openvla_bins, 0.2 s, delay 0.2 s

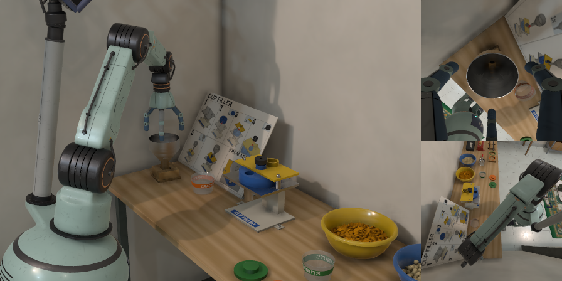R -171 -36 1971, 1 94 34, 87 16 -46, 129, tips 0 -73 147, 63 36 147, -63 36 146. Base. Camera 1584, -1 -94 -34

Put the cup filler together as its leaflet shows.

128 134 132 128 128 128 232 128 128 128 128 128 128 128 128 128 128 128 128
